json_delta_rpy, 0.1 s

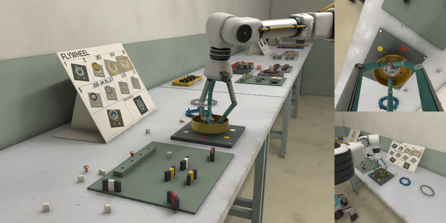R 498 -400 41, 9 -9 -99, 100 0 9, 39, tips 0 -16 200, 14 8 200, -40 23 200. Base. Camera 207 598 356, 39 -88 -26, -91 -41 0

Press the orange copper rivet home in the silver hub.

{}
